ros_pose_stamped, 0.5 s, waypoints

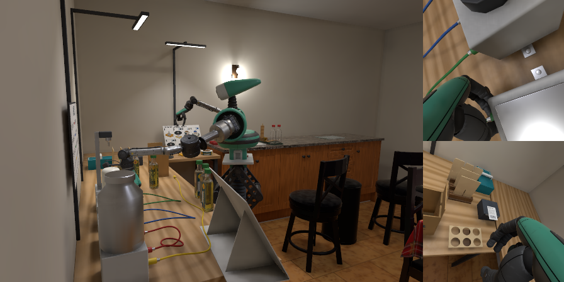R 442 -391 351, 0 1 -100, 100 -4 0, 31, tips 15 24 124, 24 70 125, 6 70 125, -10 40 66, -21 39 60. L 522 473 58, 25 -43 -87, 64 -60 48, 10, tips 12 -35 123, 22 -60 126, 4 -60 125, -10 -43 56, -22 -42 51. Base. Camera -47 1788 547, 11 -98 -15, -99 -11 1
right_pose: {position: {x: 0.4415, y: -0.3910, z: 0.3513}, orientation: {x: -0.721, y: -0.693, z: -0.002, w: 0.003}}
right_gripper: {position: 0.0310}
right_thumb: {thumb_x: 0.0151, thumb_y: 0.0238, thumb_z: 0.1240}
right_index: {index_x: 0.0236, index_y: 0.0698, index_z: 0.1250}
right_middle: {middle_x: 0.0062, middle_y: 0.0697, middle_z: 0.1253}
right_ring: {ring_x: -0.0100, ring_y: 0.0402, ring_z: 0.0660}
right_little: {little_x: -0.0214, little_y: 0.0389, little_z: 0.0598}
left_pose: {position: {x: 0.5220, y: 0.4731, z: 0.0579}, orientation: {x: 0.894, y: 0.369, z: 0.035, w: 0.254}}
left_gripper: {position: 0.0099}
left_thumb: {thumb_x: 0.0125, thumb_y: -0.0351, thumb_z: 0.1234}
left_index: {index_x: 0.0221, index_y: -0.0601, index_z: 0.1257}
left_middle: {middle_x: 0.0042, middle_y: -0.0599, middle_z: 0.1254}
left_ring: {ring_x: -0.0103, ring_y: -0.0432, ring_z: 0.0560}
left_little: {little_x: -0.0220, little_y: -0.0415, little_z: 0.0512}
base: {forward: 0.0000, left: 0.0000, turn_left: 0.000}

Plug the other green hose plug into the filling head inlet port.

right_pose: {position: {x: 0.4440, y: -0.3897, z: 0.3503}, orientation: {x: -0.722, y: -0.692, z: -0.002, w: 0.007}}
right_gripper: {position: 0.0311}
right_thumb: {thumb_x: 0.0153, thumb_y: 0.0239, thumb_z: 0.1239}
right_index: {index_x: 0.0236, index_y: 0.0700, index_z: 0.1250}
right_middle: {middle_x: 0.0062, middle_y: 0.0697, middle_z: 0.1256}
right_ring: {ring_x: -0.0101, ring_y: 0.0402, ring_z: 0.0657}
right_little: {little_x: -0.0214, little_y: 0.0391, little_z: 0.0592}
left_pose: {position: {x: 0.5334, y: 0.4801, z: 0.0603}, orientation: {x: 0.893, y: 0.368, z: 0.044, w: 0.255}}
left_gripper: {position: 0.0000}
left_thumb: {thumb_x: 0.0187, thumb_y: -0.0675, thumb_z: 0.1075}
left_index: {index_x: 0.0202, index_y: -0.0406, index_z: 0.1177}
left_middle: {middle_x: 0.0048, middle_y: -0.0432, middle_z: 0.1171}
left_ring: {ring_x: -0.0104, ring_y: -0.0435, ring_z: 0.0558}
left_little: {little_x: -0.0215, little_y: -0.0411, little_z: 0.0511}
base: {forward: 0.0001, left: 0.0000, turn_left: 0.000}
